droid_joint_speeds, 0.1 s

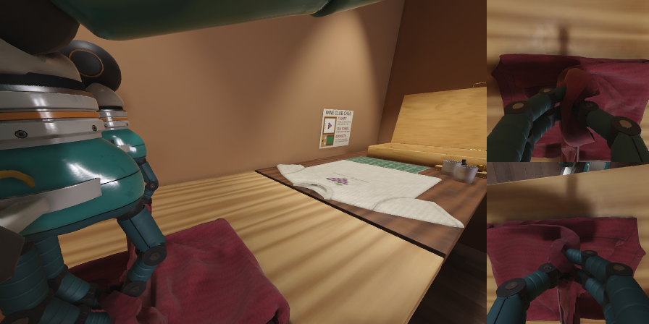R joints 107 13 -85 95 -86 81 165, 314 117 129, 4 -7 -100, -47 88 -8, 0, tips 0 -8 145, 12 5 146, -12 5 147. L joints 82 64 -72 101 -89 79 -8, 476 209 129, 3 -8 -100, 46 -88 8, 0, tips 0 10 145, 12 -5 147, -12 -5 147. Torso joints 482. Base. Head 0 14. Camera 201 0 288, 97 0 -24, 0 -100 0

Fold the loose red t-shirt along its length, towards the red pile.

[-0.02, -0.27, -0.10, -0.18, -0.08, -0.01, 0.09, 1.00, 0.000, 0.000, 0.000, 0.000, 0.000, 0.000, 0.000, 0.000, 0.000, -0.20, 0.18, 0.00, 0.16, -0.10, -0.23, -0.05, 1.00, 0.000, 0.000, 0.000, 0.000, 0.000, 0.000, 0.000, 0.000, 0.000, 0.000, 0.000, 0.000, 0.00, 0.00, 0.00]
